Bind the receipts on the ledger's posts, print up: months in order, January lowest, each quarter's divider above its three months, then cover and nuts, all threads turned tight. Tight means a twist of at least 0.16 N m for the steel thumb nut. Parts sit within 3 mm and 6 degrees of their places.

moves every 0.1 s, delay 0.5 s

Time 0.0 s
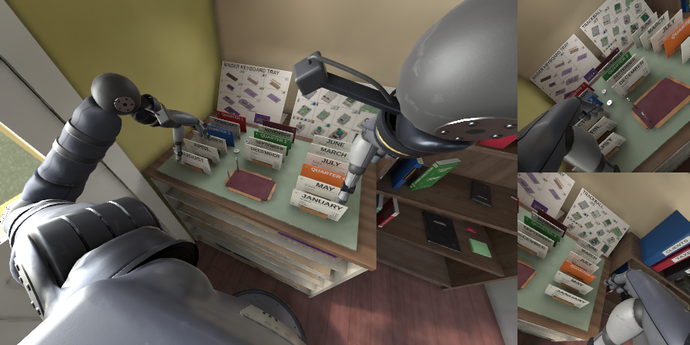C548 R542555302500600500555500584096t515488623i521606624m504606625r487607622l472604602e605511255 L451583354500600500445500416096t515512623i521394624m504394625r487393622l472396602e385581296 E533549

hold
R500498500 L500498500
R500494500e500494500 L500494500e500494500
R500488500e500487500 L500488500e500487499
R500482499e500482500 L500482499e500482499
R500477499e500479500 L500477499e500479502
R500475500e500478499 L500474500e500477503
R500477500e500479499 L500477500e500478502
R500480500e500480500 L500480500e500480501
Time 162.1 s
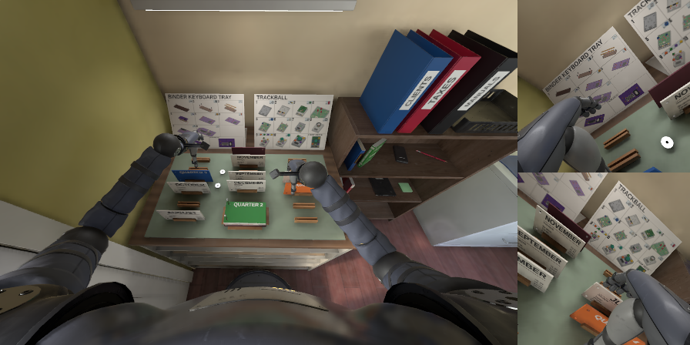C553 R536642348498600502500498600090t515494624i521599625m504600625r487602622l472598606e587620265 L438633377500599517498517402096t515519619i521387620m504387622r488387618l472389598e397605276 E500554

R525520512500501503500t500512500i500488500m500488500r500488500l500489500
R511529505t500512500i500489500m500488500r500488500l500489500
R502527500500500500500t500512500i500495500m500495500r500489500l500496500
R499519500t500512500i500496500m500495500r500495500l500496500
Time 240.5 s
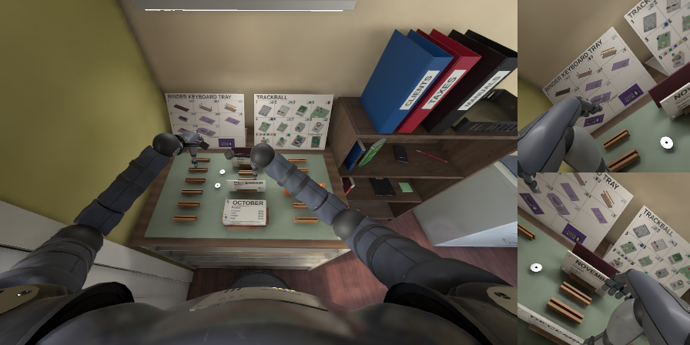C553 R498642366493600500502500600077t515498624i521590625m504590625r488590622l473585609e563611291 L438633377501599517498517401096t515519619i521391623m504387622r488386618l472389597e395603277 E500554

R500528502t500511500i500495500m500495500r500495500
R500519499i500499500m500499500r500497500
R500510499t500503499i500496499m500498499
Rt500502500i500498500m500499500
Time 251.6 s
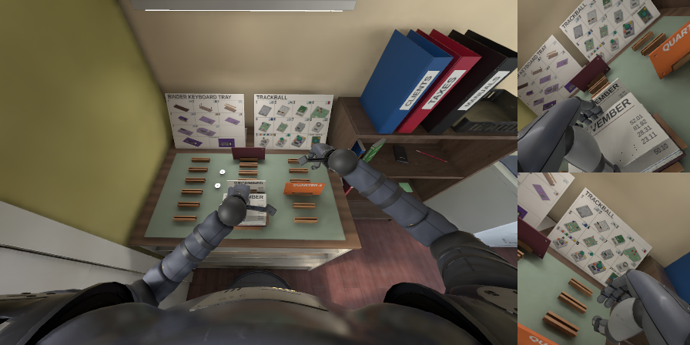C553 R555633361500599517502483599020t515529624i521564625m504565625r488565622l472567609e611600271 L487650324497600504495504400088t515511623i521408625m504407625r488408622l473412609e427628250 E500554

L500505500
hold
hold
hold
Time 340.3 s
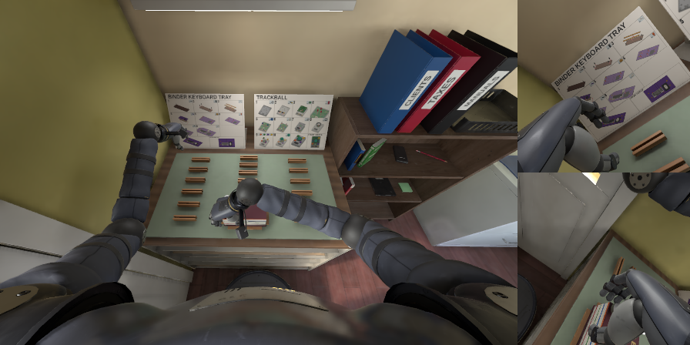C553 R473649309510600500400510502048t515515624i521578625m504579625r489582621l473581609e567614289 L417634393501598517498517402048t515485624i524422626m506422626r490460566l479461559e414611284 E500554

R501499506
L499500499
R499500500
R498500503
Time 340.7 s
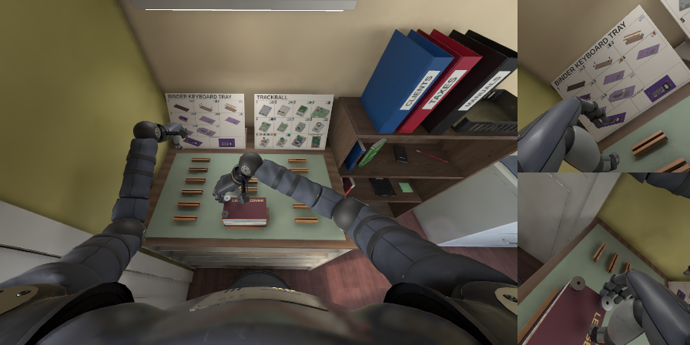C553 R474650332510600499401510501050t515515624i522581625m504580626r488579621l473581609e562607297 L417634392501599517498517402048t515485624i524422626m506422626r490460566l479461559e415611283 E500554

R496500509
R493499505
R489500491
R489500480
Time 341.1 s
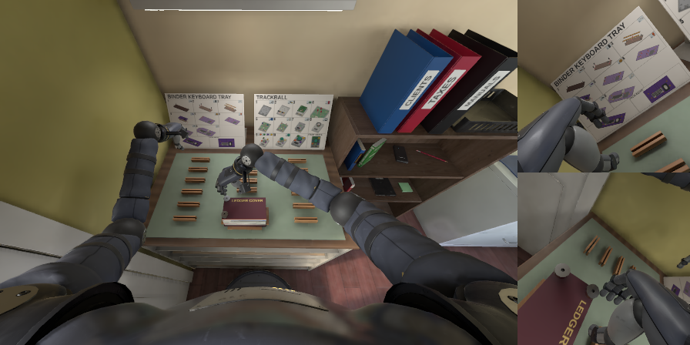C553 R474649338510599500401510502048t515515624i521578625m504579625r488579621l473581609e560605299 L417634392500598517498517402048t515485624i524422626m506422626r490460566l479461559e415611283 E500554

R494500475
R503500469
R513500460
R515500474
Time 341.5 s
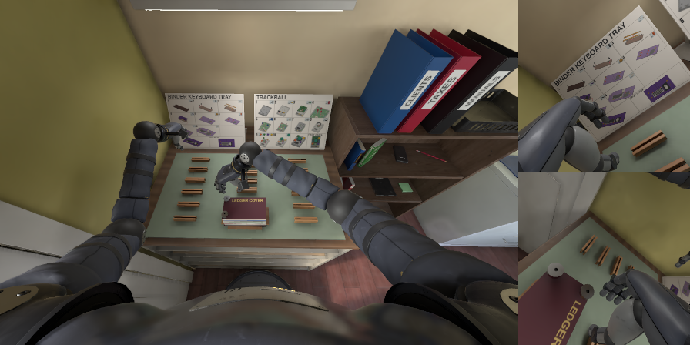C553 R472649340510600500401510502048t515515624i521578625m504579625r488579621l473581609e558604300 L417634392501598517498517402048t515485624i524422626m506422626r490460566l479461559e415611283 E500554

R509500508
R503500535
R501501544
R501501540
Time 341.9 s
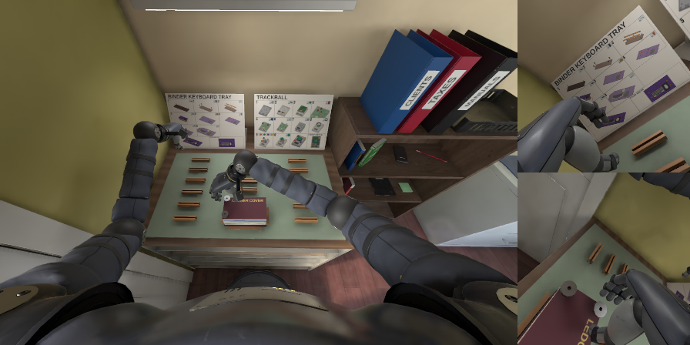C553 R470649329510600500401510502048t515515624i521578625m504579625r488579621l473581609e560607296 L417634392501598517498517402048t515485624i524422626m506422626r490460566l479461559e415611284 E500554

R500500528 L502500501
R494499509
R488499491
R488499474
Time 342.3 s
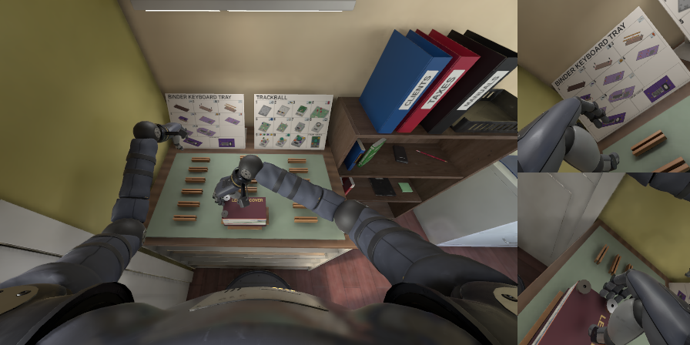C553 R474649329510600500400510502049t515515624i521578625m505582626r488580622l473581609e563608296 L417634393500598517498517402048t515485624i524422626m506422626r490460566l479461559e415611284 E500554

R493500458
R498500450
R500500448
R505500448 L500499499
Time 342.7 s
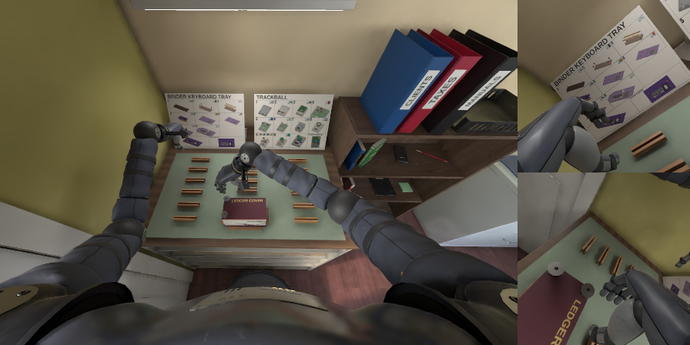C554 R473650339510600499401510502048t515515624i521578625m504579625r488579621l473581609e558604299 L417634392500599517498517402048t515485624i524422626m506422626r490460566l479461559e414611283 E500554

R513501450
R513500475
R508500517
R503500547
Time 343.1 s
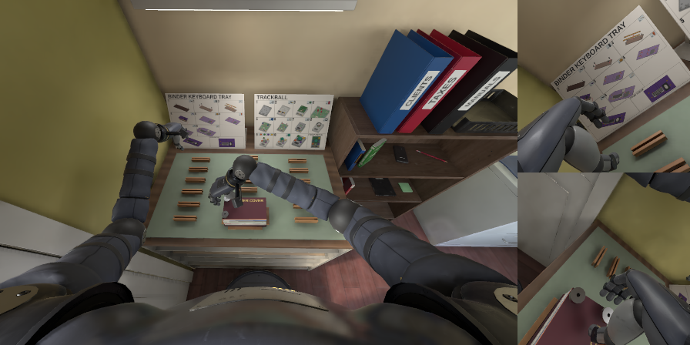C553 R469649324510600500401510502048t515515624i521578625m504579625r488579621l473581609e561609294 L417634392501599517498517402048t515485624i524422626m506422626r490460566l479461559e415611283 E500554

R502501559
R502501560
R502500557 L502500501
R502499547
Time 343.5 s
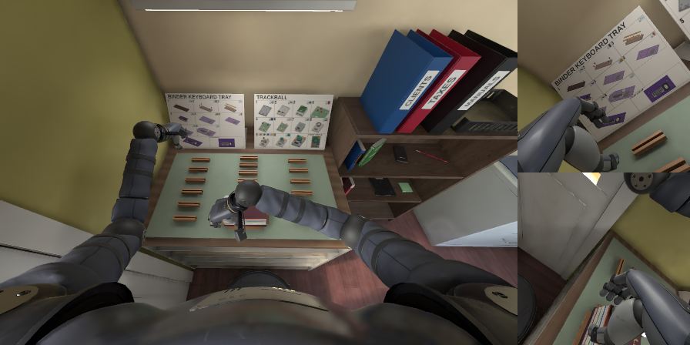C553 R473649305510600500401510502048t515515624i521578625m504579625r488579621l473581609e567614287 L417634392501598517498517402048t515485624i524422626m506422626r490460566l479461559e415611284 E500554

R499499532
R493500511
R488500492 L499500500
R488500474
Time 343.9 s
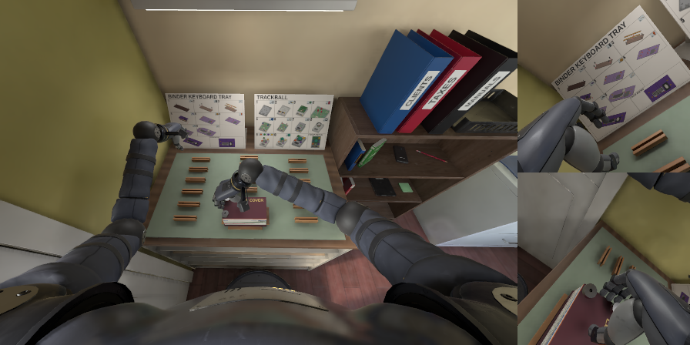C553 R474650326510600499401510501048t515515624i521579625m504579625r488581622l473581609e564608295 L417634392501598517498517402048t515485624i524422626m506422626r490460566l479461559e415611283 E500554

R493499458
R499500449
R501500447
R505500449
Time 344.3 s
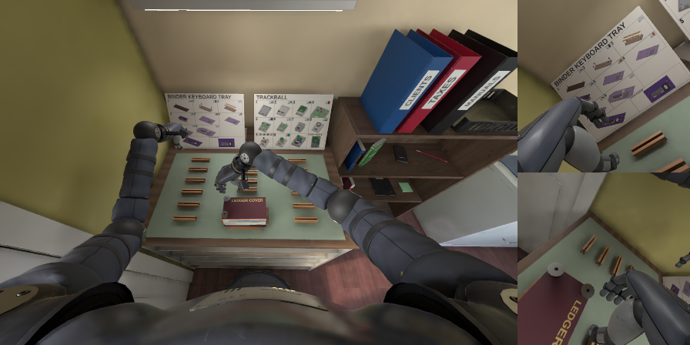C553 R472650340510600499401510502048t515515624i521578625m504579625r488579621l473581609e558604300 L417634392500599517498517402048t515485624i524422626m506422626r490460566l479461559e415611283 E500554

R512500451
R513500475
R508500517
R503500547
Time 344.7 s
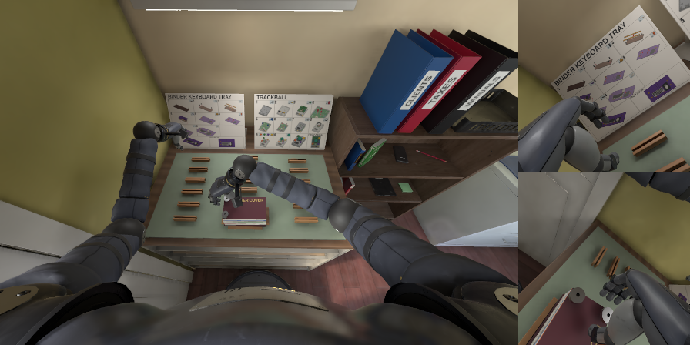C553 R469650324510600500401510502048t515515624i521578625m504579625r488579621l473581609e561609295 L417634392501598517498517402048t515485624i524422626m506422626r490460566l479461559e415611284 E500554

R502501559
R502501560
R502500557 L502500501
R502499547
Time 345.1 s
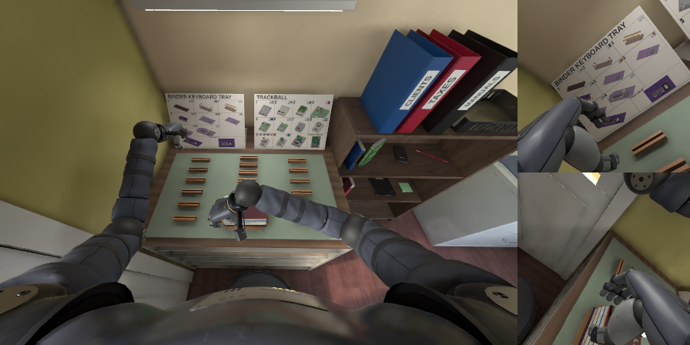C553 R473649305510600500401510502048t515515624i521578625m504579625r488579621l473581609e568614287 L417634393501598517498517402048t515485624i524422626m506422626r490460566l479461559e415611284 E500554

R499499531
R493500511
R488500492
R489500474 L499500499
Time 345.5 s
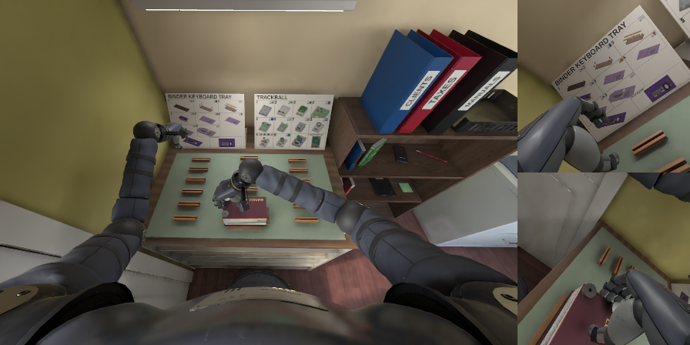C553 R474650326510599499401510501048t515515624i521579625m504579626r488581622l473581609e564608295 L417634392501598517498517402048t515485624i524422626m506422626r490460566l479461559e415611283 E500554

R493499458
R498500450
R500500447
R505500448
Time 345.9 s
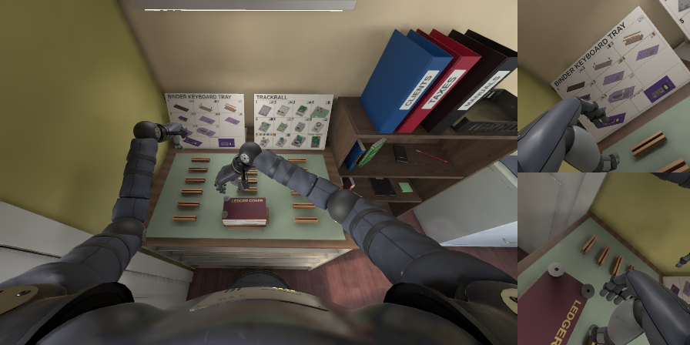C553 R472650339510600499401510502048t515515624i521578625m504579625r488579621l473581609e558604300 L417634392500599517498517402048t515485624i524422626m506422626r490460566l479461559e415611283 E500554

R513500451
R513500475
R508500517
R502500547
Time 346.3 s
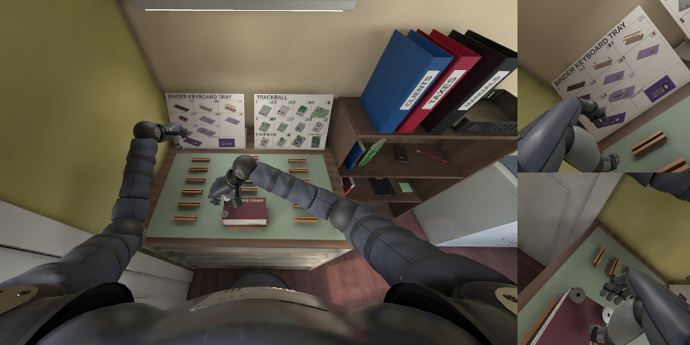C553 R469650324510599500401510502048t515515624i521578625m504579625r488579621l473581609e561609295 L417634392501598517498517402048t515485624i524422626m506422626r490460566l479461559e415611284 E500554

R502501559
R502501560
R503500557 L502500501
R503499544
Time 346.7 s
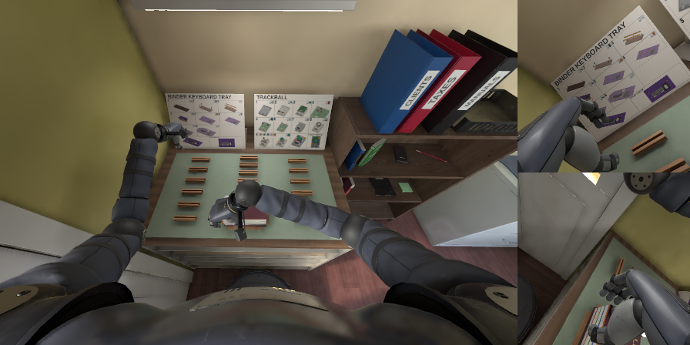C553 R473650305510600500401510502048t515515624i521578625m504579625r488579621l473581609e568614288 L417634393501598517498517402048t515485624i524422626m506422626r490460566l479461559e415611284 E500554

R502499523
hold
L499500499
hold
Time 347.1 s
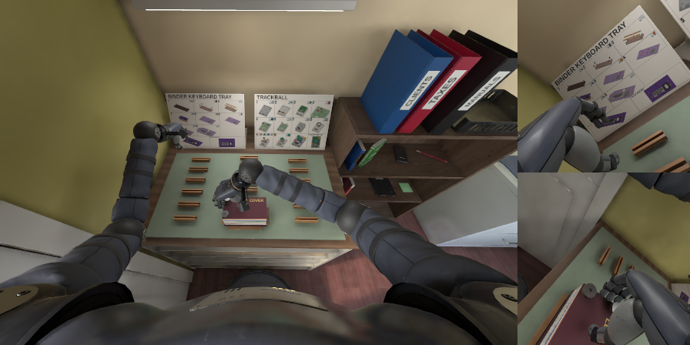C553 R474650326510599499401510501048t515515624i521579625m504579625r488581622l473581609e564608295 L417634392501598517498517402048t515485624i524422626m506422626r490460566l479461559e415611283 E500554

R498500502
R496500508
R493500505
R489500492
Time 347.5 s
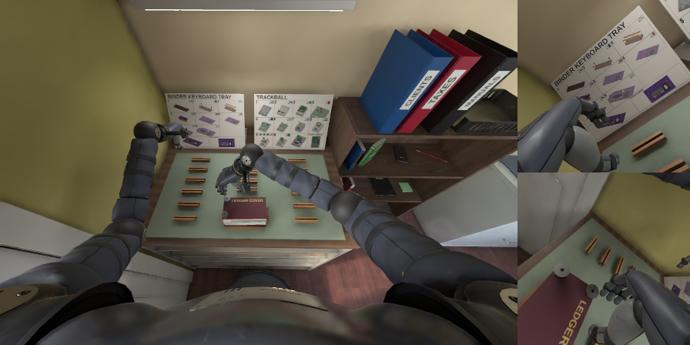C553 R474650338510599500401510502048t515515624i521578625m504579625r488579621l473581609e561604299 L417634392500599517498517402048t515485624i524422626m506422626r490460566l479461559e415611283 E500554

R489500481
R494499475
R504500468
R513501460 L501499500
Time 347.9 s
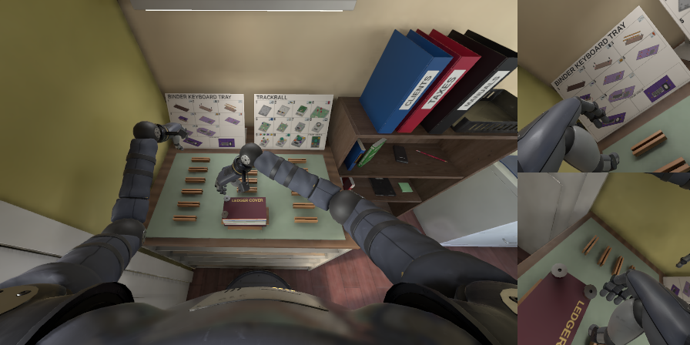C553 R473650339510600500401510502048t515515624i521578625m504579625r488579621l473581609e559604300 L417634392501598517498517402048t515485624i524422626m506422626r490460566l479461559e414611284 E500554

R515500474
R508500509
R502500535
R501500545
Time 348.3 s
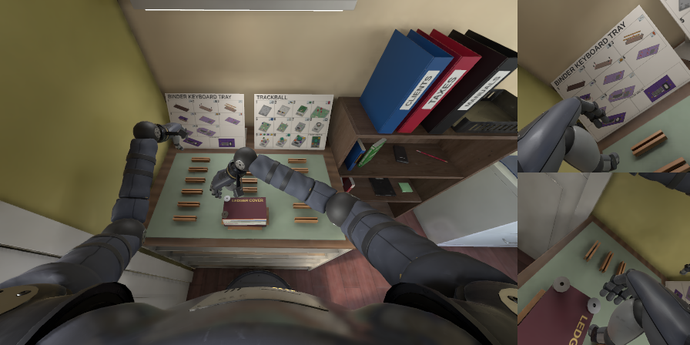C553 R470650333510600500401510502048t515515624i521578625m504579625r488579621l473581609e558606298 L417634392501598517498517402048t515485624i524422626m506422626r490460566l479461559e415611283 E500554

R501501540
R500501528 L502500501
R495499509
R488499490 L500499499
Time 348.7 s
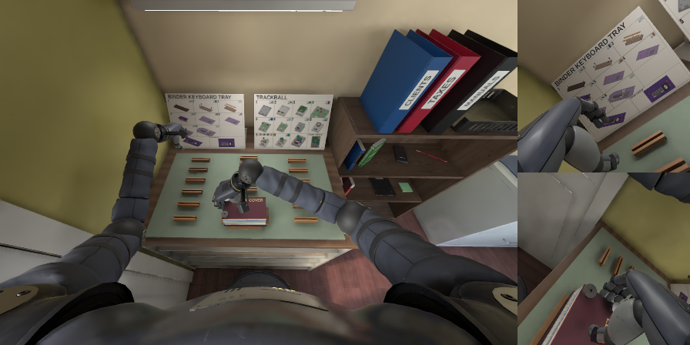C553 R473650325510600500400510502048t515515624i521578625m504579625r488583622l473581609e564609295 L417634393500598517498517402048t515485624i524422626m506422626r490460566l479461559e414611284 E500554

R487499473e500505495
R493499458
R499500450
R501501448
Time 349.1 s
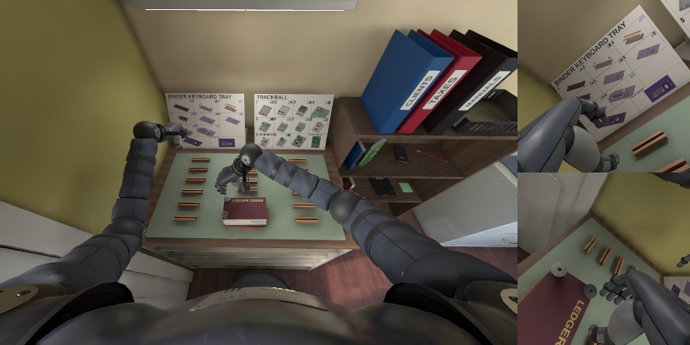C554 R474650339510599499401510502048t515515624i521578625m504579625r488579621l473581609e559604299 L417634392501599517498517401048t515485624i524422626m506422626r490460566l479461559e415611283 E500554

R505500449
R512500451
R513500475
R507500517
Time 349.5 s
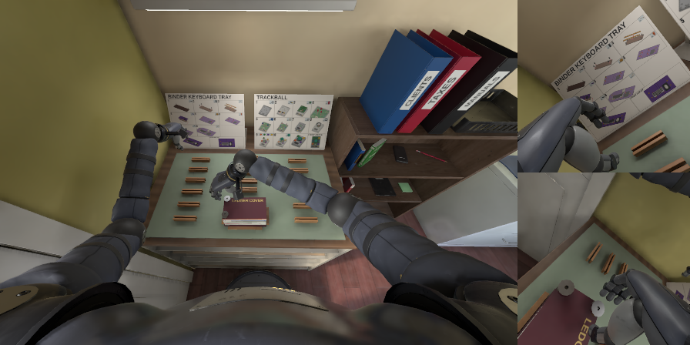C553 R470650329510599500401510502048t515515624i521578625m504579625r488579621l473581609e560606297 L417634392501598517498517402048t515485624i524422626m506422626r490460566l479461559e415611284 E500554

R503500547
R502501559
R502501559
R503500557 L502500501
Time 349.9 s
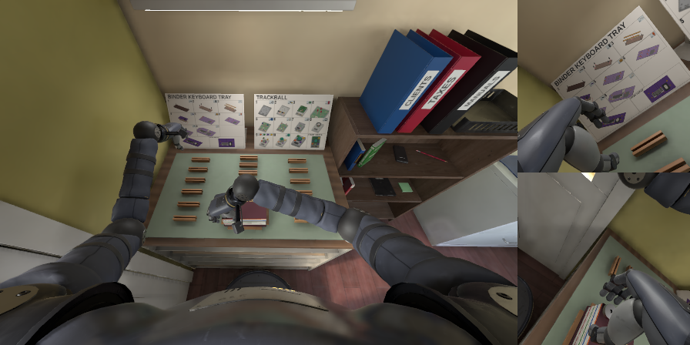C553 R472650307510600500401510502048t515515624i521578625m504579625r488579621l473581609e567613289 L417634393501598517498517402048t515485624i524422626m506422626r490460566l479461559e415611284 E500554

R502499547
R499500532
R493500511
R487499492 L499500499
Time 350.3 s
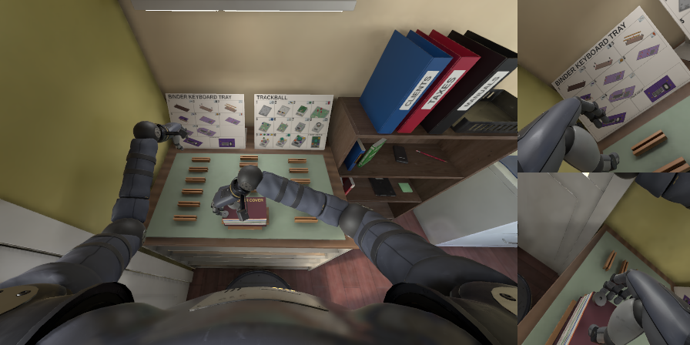C553 R474650321510599500401510502049t515515624i521580625m504579626r488579621l473581609e566609294 L417634393501598517498517402048t515485624i524422626m506422626r490460566l479461559e415611284 E500554

R488500474
R494500458
R499499449
R501500447
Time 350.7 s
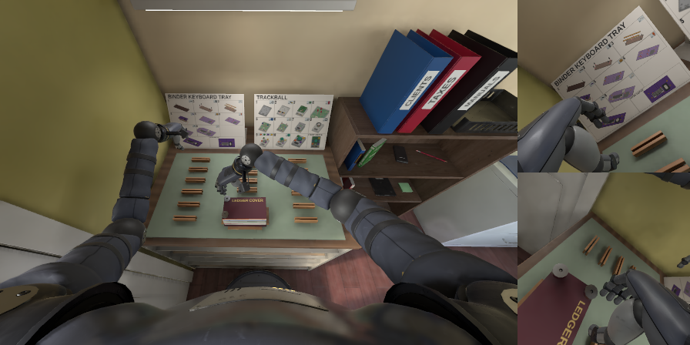C553 R474650339510599499401510502048t515515624i521579625m504579625r488579621l473581609e560603300 L417634393500598517498517402048t515485624i524422626m506422626r490460566l479461559e415611284 E500554

R505500449
R512500451
R513500475
R508500517
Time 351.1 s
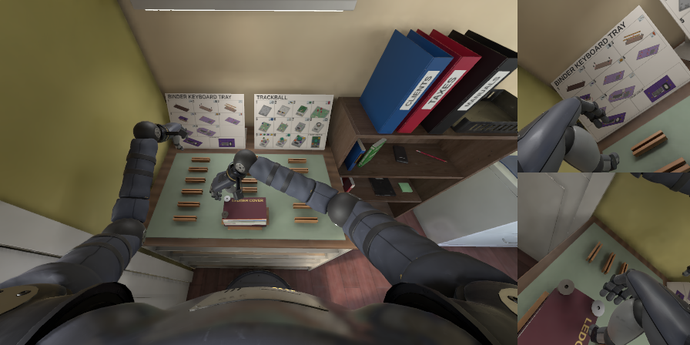C553 R470650329510600500401510502048t515515624i521578625m504579625r488579621l473581609e560606298 L417634392501598517498517402048t515485624i524422626m506422626r490460566l479461559e415611283 E500554

R502500547
R502501559
R502501559
R503500557 L502500501
